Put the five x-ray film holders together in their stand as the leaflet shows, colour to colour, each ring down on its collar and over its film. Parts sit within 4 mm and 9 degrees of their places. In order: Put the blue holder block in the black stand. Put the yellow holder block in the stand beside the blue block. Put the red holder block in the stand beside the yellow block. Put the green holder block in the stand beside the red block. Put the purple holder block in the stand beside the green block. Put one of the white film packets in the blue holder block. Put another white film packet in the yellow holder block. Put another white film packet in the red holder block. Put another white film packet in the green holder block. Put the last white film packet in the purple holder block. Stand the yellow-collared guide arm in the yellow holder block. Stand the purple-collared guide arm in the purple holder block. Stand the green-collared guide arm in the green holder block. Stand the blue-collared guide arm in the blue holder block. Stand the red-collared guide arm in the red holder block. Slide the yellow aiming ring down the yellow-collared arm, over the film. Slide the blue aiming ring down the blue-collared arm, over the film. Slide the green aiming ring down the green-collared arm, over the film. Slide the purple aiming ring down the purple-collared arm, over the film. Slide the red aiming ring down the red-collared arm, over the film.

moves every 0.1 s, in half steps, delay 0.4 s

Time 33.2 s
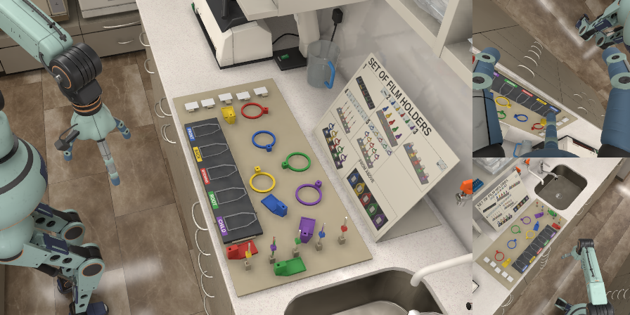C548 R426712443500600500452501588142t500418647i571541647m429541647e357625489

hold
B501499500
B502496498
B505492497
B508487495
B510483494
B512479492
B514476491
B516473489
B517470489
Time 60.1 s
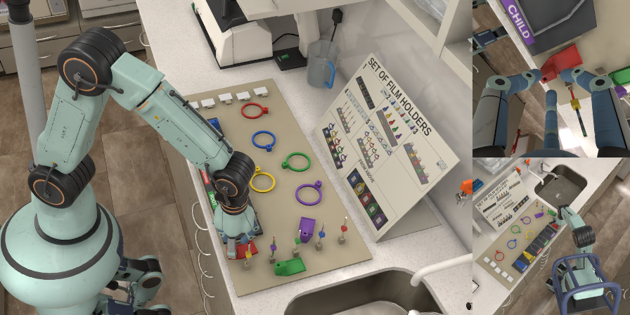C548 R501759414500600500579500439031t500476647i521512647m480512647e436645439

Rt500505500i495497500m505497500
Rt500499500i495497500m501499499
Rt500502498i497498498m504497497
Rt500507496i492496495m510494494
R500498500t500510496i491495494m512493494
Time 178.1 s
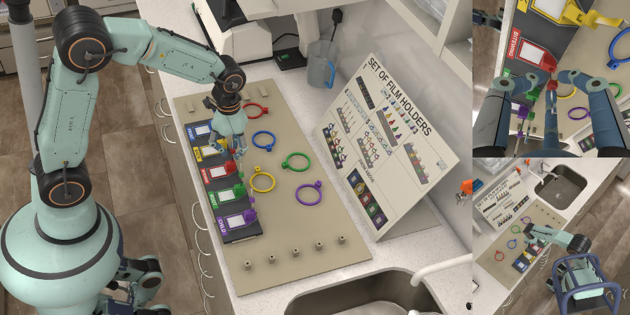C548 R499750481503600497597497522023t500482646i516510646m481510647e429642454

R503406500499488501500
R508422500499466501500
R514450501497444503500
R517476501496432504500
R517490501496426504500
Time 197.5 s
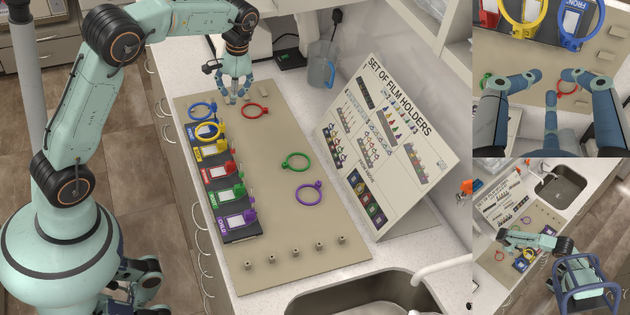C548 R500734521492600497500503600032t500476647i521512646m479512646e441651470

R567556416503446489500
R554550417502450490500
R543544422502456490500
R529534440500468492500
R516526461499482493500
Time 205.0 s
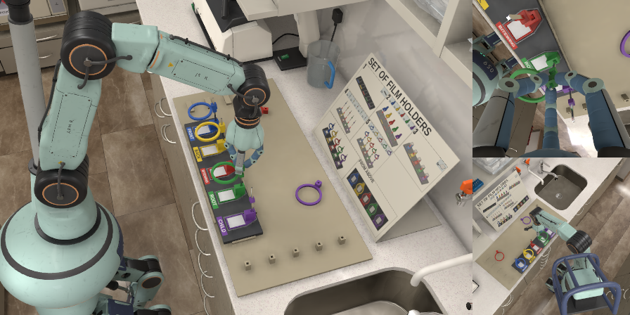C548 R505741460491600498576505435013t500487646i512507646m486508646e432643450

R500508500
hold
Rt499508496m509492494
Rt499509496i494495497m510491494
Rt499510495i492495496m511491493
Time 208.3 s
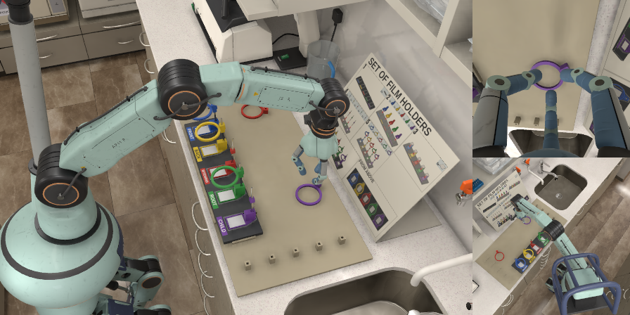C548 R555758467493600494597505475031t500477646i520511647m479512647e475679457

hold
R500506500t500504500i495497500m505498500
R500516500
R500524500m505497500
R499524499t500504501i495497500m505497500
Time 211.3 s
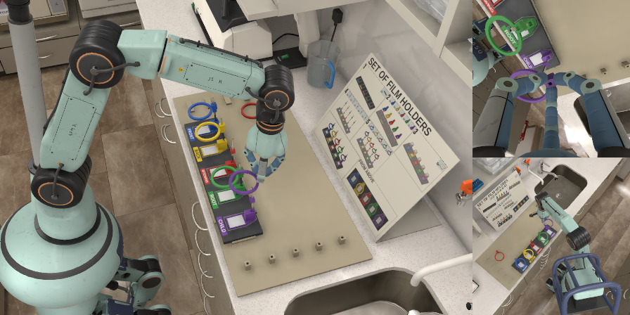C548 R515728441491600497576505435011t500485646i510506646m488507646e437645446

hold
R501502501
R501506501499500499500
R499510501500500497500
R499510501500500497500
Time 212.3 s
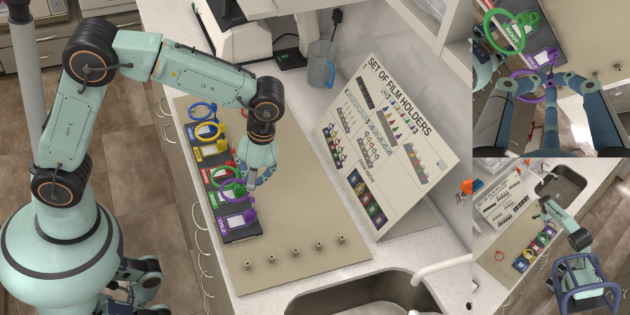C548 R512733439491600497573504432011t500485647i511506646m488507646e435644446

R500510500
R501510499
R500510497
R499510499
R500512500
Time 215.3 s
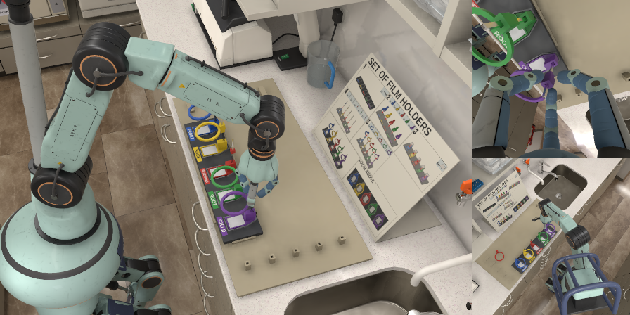C548 R513744439490600498572506431023t500479647i516509646m483510646e440646446

R504434519500502500500
R511446547499508499500
R518464579499512499500
R521482603500514497500
R525494613500516494500
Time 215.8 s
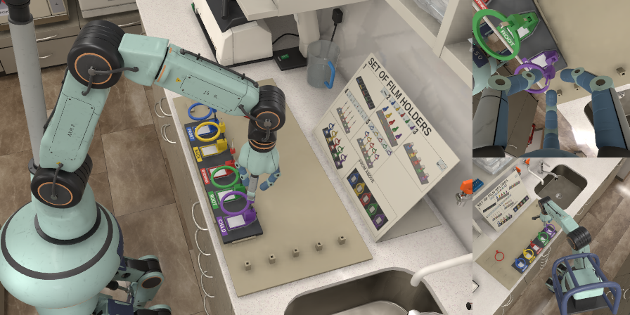C548 R513736440491600498572506431031t500476647i520512646m480512647e437645446

R525498618500518494500
R525500618502518496500
R525500618502518496500
R527500617502518496500
R527500617502518496500
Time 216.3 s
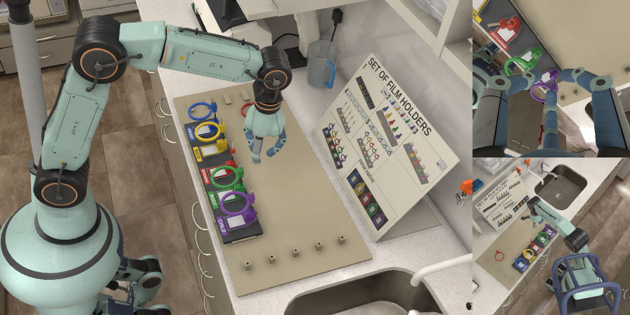C548 R518727461493600498564503424031t500476647i521512646m480512647e438646451

R527500617502518496500
R525502613503516494500
R523504604503514494500
R517504580502512496500
R511506553500508497500
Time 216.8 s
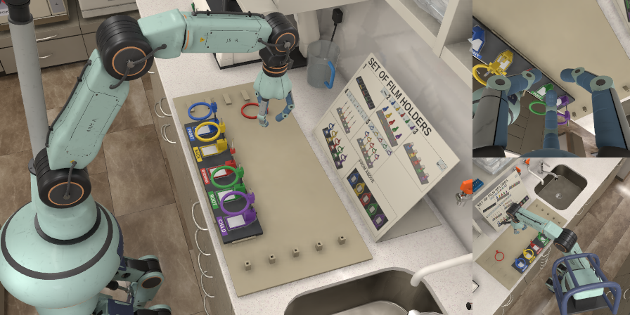C548 R524727490496600498552501415031t500476647i521512646m480512647e447653461

R506504524501504499500
R503502506
hold
hold
R500502500
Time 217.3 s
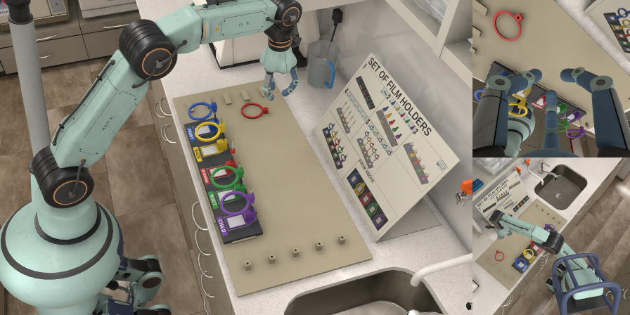C548 R530727517500600499540499408031t500476647i521512646m480512647e456663473

R500510500e500508500
R500522500e500522500
R499538499e500536500
R499548499e500542500
R500550500e500544500
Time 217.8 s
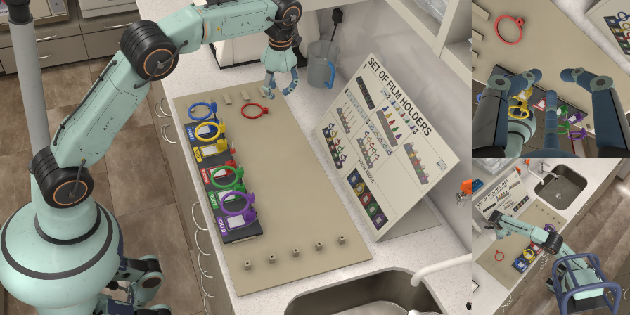C548 R530728518500600500539500408031t500476647i521512646m480512647e456663474

R501548501e500542500
R501542501e500540500
R500538500e500538500
R501540499e501540499
R501542499e501540499
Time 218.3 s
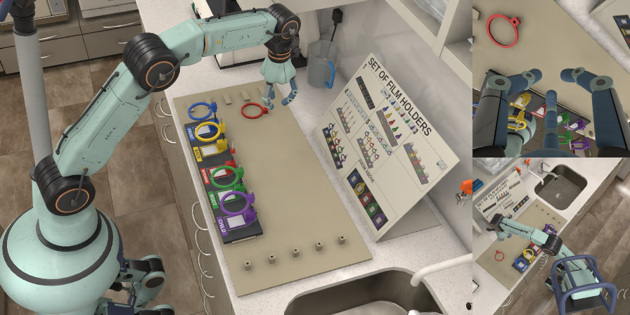C548 R530738518500600500539500408031t500476647i521512646m480512647e456672474

R500542500e501540499
R499536501e500540500
R500522500e499534499
R500508500e499518499
hold
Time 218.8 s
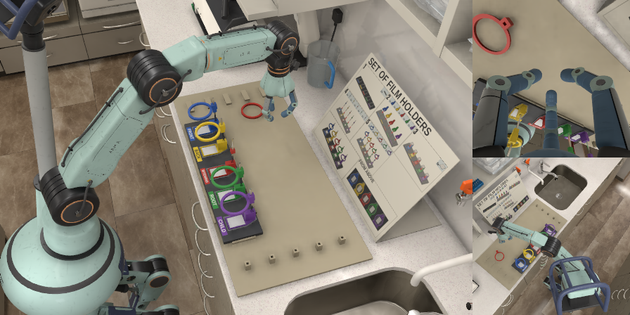C548 R530750518500600500539500408031t500476647i521512646m480512647e456683473

hold
hold
R500502500
R500502503
R498508513
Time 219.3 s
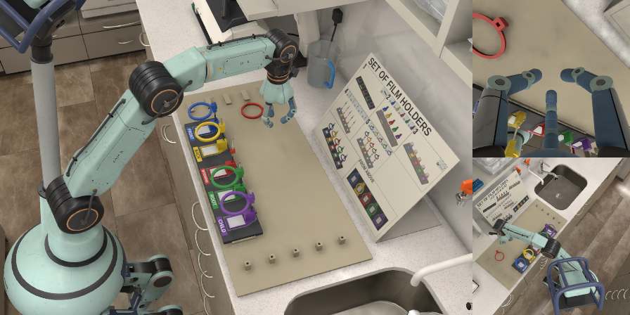C548 R530754518500600500539500408031t500476647i521512646m480512647e456690473

R496516528500500503500
R491522555501500504500
R486524576501498507500
R484524589501498507500
R484522586501500507500
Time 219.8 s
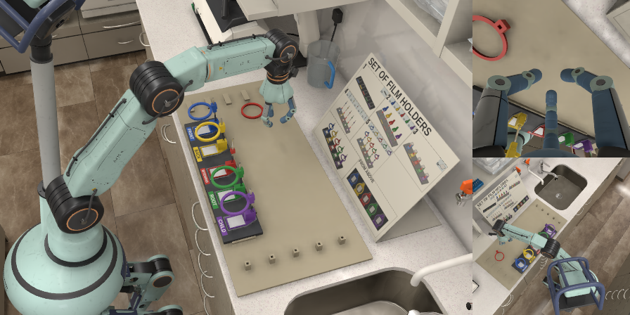C548 R530756520500600500539500408031t500476647i521512646m480512647e456690474

R488514566500500506500
R493506542501500504500
R496500520
hold
hold
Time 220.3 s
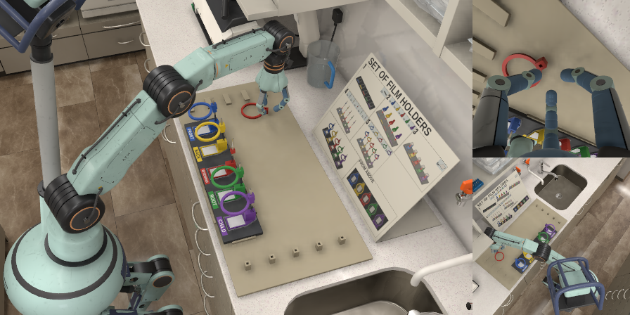C548 R526761540494600500540503408031t500476647i521512646m480512647e461702485

hold
R500512500t500506500i496498500m504497500
R497524500
R497526500
R499522499t500506500i496498500m504498500
R500514500t500505500i496498500m504498500
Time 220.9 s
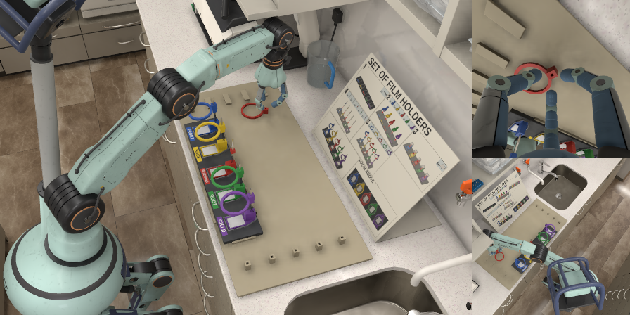C548 R525761544492600501540504408031t500476647i521512646m480512647e463707490

R500506500t500505500i496498500m504498500
Rt500506500i496498500m502499500
Rt500501499i500499500
Rt500505497i495497497m506496496
Rt500508495i490494494m512493493
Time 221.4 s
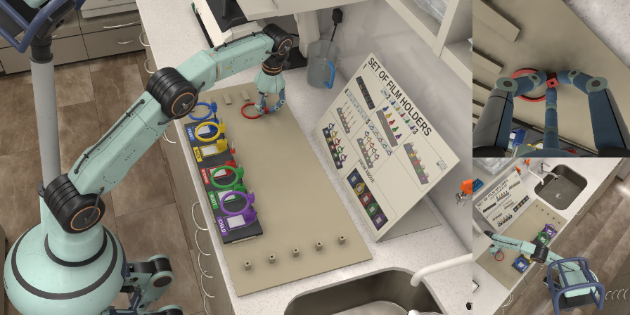C548 R525767544492600501540504408018t500485647i515509646m485509647e462706489

R501500499t500512494i486492492m515491492
R506486489500498500500t500508496i491495495m509494495
R514470474500496500500i492496496
R528454447500494500500
R538446424499490501500m509493495
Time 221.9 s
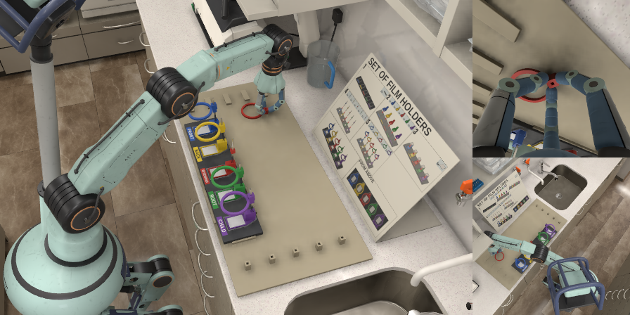C548 R525767544492600501540504408013t500487646i513508646m487508646e462706489

R538442408499488501500
R531442401499486501500
R517438395500484500500
R503438397500482503500
R483436402500482503500t500509496i491495495m511492494
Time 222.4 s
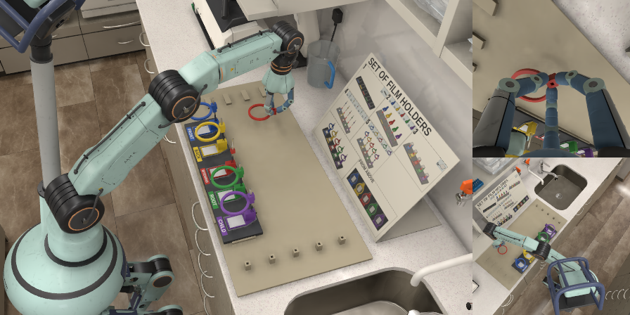C548 R530758533492600500544504410013t500487646i513507646m487509646e464704484

R465434407499482501500t500510495i489494494m512491493
R442432414499482501500t500511495m513490493
R428436425499484501500
R415444437499484501500
R403454445497484503500m513490492
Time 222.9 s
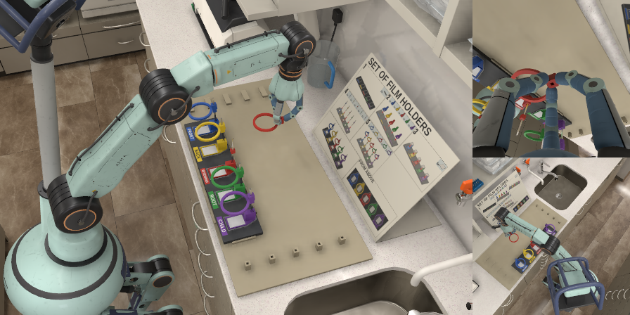C548 R533742506491600500557505418013t500487646i513507646m487508646e461693470

R401478455498488504500
R412504467500490503500
R441524481
R472532493499496501500
R492524500t500509496i491495496m510491494
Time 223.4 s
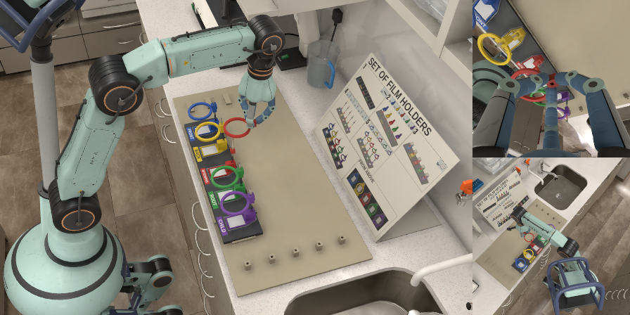C548 R510725485491600497570505429012t500487646i512507645m487508646e438673457

Rt500508496i492496496m509492494
Ri493496497m508492495
Rt500508496
hold
R500504500
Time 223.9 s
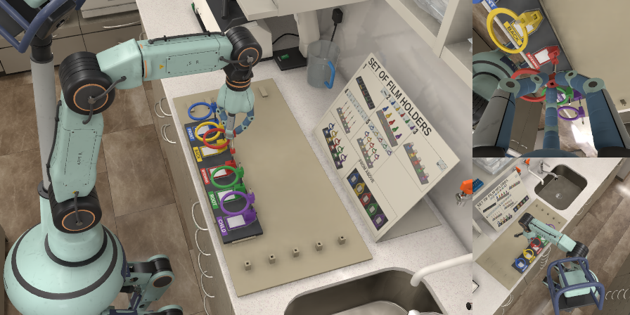C548 R499731481490599497573505432012t500487647i512507646m487508646e425668452

R501508501
R501512501501498501500
R503512500
R503510500500498500500
R500510500
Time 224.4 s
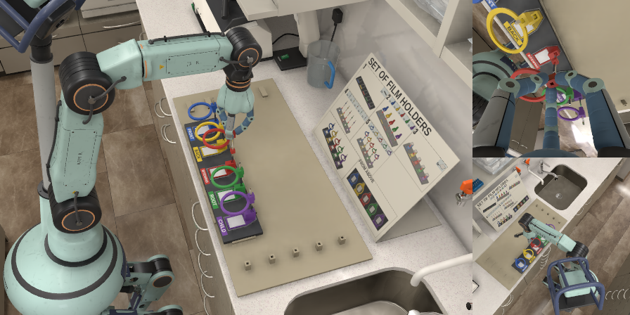C548 R499731481490599497573505432013t500487647i512507646m486508646e425668452

R499512501
R500510500
R500510500
R499510499
R499512499
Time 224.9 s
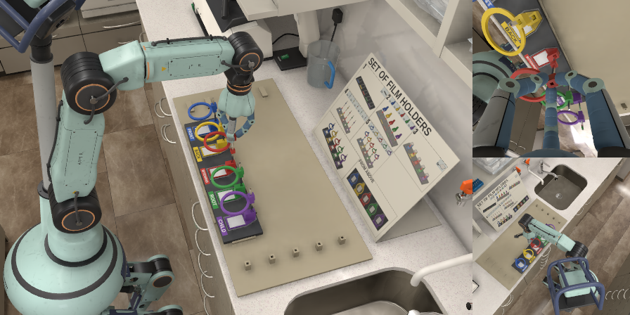C548 R500734482489599497574506433013t500487647i512507646m486508646e426668452

R499512499
R500510500
R499510501
R499510501
R499510499
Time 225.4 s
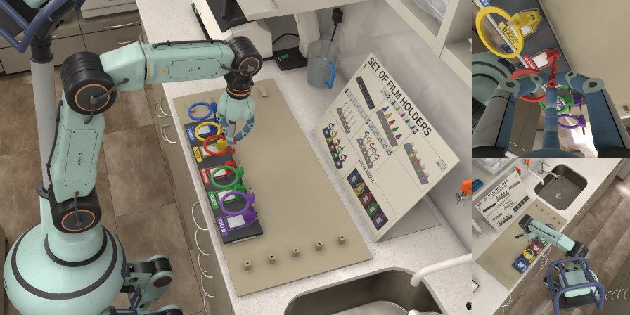C548 R499737481489599497574506433013t500487647i512507646m486508646e426668452

R499512499
R500510500
R500510500
R499512499
R499512499
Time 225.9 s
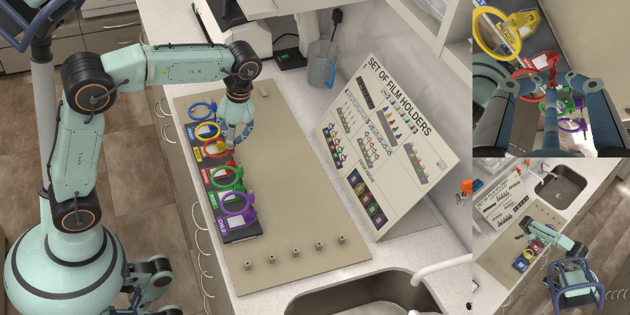C548 R499740481489599497574506433013t500487647i512507646m486508646e426668452

R500510500
hold
hold
hold
Rt500504498i497498498m505496497
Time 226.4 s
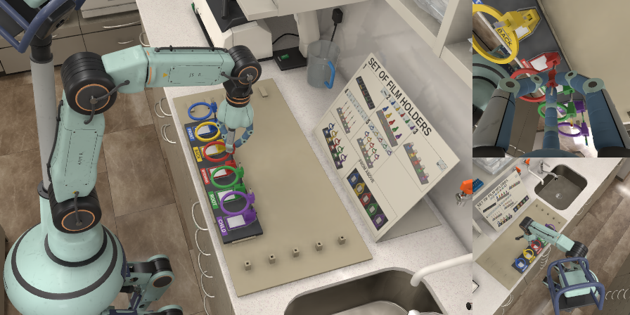C548 R499743481489599497574506433013t500487647i512507646m486508646e426668452

Rt500500501i499500500m501500500
Rt500498500i502501500m498501500
Rt500496500i504502500m496502500
Rt500493499i506503500m495503499
Ri504502501m496502500
Rm499501500
Rt500499500
